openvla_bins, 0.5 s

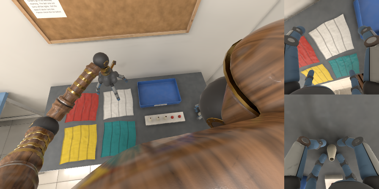R 499 162 1053, 0 44 90, -64 69 -34, 53, tips 0 -36 179, 37 0 179, 0 36 179, -37 0 179. L -217 -58 909, 0 44 90, 89 -42 20, 195, tips 0 110 179, 110 0 179, 0 -110 179, -110 0 179. Base. Head -28 64. Camera 1860, 0 -43 -90

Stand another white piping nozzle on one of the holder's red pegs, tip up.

128 128 129 128 128 128 57 128 131 128 125 128 128 128 124 129 132 128 128 128 128 128 128 128 128 255 128 128 128 128 128 128 128 128 128 128 128 128 128 128 128 128 128
